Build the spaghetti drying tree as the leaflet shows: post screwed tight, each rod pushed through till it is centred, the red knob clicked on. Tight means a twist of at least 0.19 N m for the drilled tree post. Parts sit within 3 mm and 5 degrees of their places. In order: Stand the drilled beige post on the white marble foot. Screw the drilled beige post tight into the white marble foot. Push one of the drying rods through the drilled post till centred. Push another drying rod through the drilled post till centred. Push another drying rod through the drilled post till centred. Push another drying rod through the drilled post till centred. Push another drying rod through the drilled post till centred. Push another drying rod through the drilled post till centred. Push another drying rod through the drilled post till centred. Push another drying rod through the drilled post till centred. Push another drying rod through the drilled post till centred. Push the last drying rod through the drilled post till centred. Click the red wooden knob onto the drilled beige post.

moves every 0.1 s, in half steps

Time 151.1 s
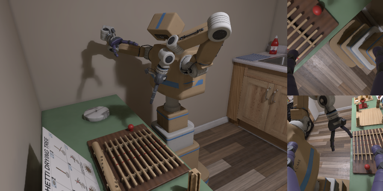C523 R470546538563535430422531446126t500426646i500574647e437552636 L508602494472594520524487596126t500575646i500426647e577515460

R503498503t500501500i500499500 L501498501t500499500i500501500
R503494503t500512500i500488500 L501494501t500488500i500512500
R501488501 L501488501i500512500e500504494
R503488503t500511499i500489499 L503488503t500489500i500511500e501506493
R503492503t500507499i500490499 Lt500493500i500511500
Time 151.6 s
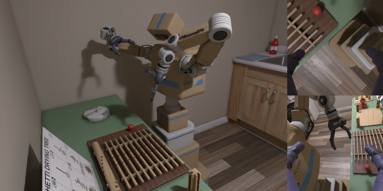C523 R470544539563535430422531446105t500439646i500560647e438551636 L508601494472594520524486596106t500562646i500439647e578515459

Rt500506500i500489500 L501496501t500494500i500511500
Rt500505500i500488500 Lt500495500i500511500
Rt500506500i500488500 Lt500494500i500511500
Rt500507500i500488500 Lt500493500i500511500
Rt500508500i500488500 Lt500492500i500511500
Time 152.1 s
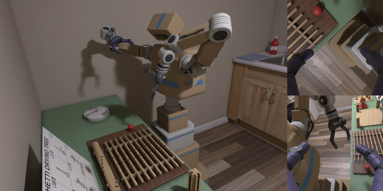C523 R470544539563535430422531446081t500447646i500545647e438551636 L508601494473594520524486596083t500553646i500454647e578515459

R504496504t500508500i500488500 L503496503t500492500i500511500
Rt500508500i500488500 Lt500492500i500511500
Rt500508500i500488500 L503496503t500492500i500505500
Rt500508500i500488500 Lt500492500i500505500
Rt500511500i500488500 Lt500490500
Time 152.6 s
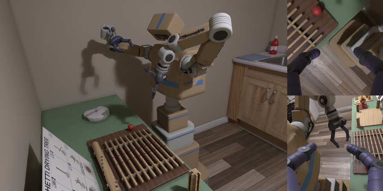C523 R470544539563535430422531446049t500461646i500526647e438551636 L508601494473594520524487596057t500539646i500466647e578515460

Rt500512500i500490500 Lt500496499i500510498
Rt500512500i500495500 Li500501500
R501494501t500512500i500496500 L503494503t500494499i500507499
R503488503t500512500e501488501 L503488503t500497500i500496500e496488502
R504478501t500506498i500487496e503476503 L501478501i500497500e495476503
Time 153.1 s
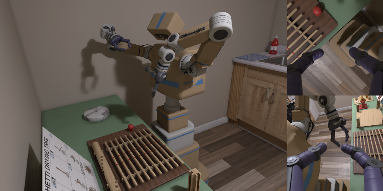C523 R471542539563534430422531445022t500479646i500518647e438550636 L508599494473594520524487596045t500532646i500471646e579515460

R503468503t500504500i500499500e503464503 L501468501e495466503
R503460503t500507498i500489496e503458503 L501458501e497460503
R501448501t500501501i500505502e504448501 L501448501e499454504
R501444501e506446500 L503444503e500452506
R503446503i500507502e506448500 L503446503e500452506
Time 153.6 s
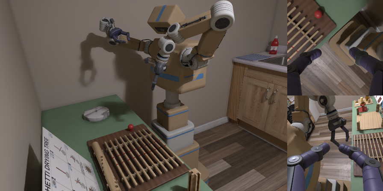C523 R471531539563535430422531445016t500482646i500515646e439538637 L508587494473594520524487596048t500533646i500468646e579504461

R503452503e503452500 L501452501e497454503
R501456501e501454501 L501456501e496456502
R501458501e501456501 L501458501e494456500
R503458503e501458501 L501456501e494458500
R503454503e503454500 L501452501e497456500
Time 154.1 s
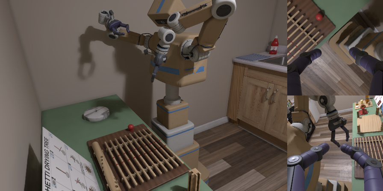C523 R471520539563535430422531446019t500482646i500517646e440526638 L508576494473594520524487596048t500533646i500468646e580492462

R503454503e503454500 L501454501e496456502
R501454501e503454500 L503454503e496456502
R501456501e500456500 L503458503e494456500
R503456503e500456500 L501456501e494456500
R503456503e500456500 L501454501e494456500
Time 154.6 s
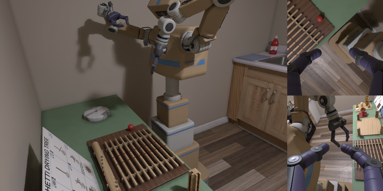C523 R471508539563534430422531446019t500482646i500517646e440514638 L508565494473594520524486596048t500533646i500468646e580481462

R503454503e500454500 L500454503e496454502
R503456503e500456500 L502456504e494456500
R503456503e500456500 L503456503e496456502
R501454501e500454500 L501454501e497456500
R501458501e500456500 L501458501e494458500
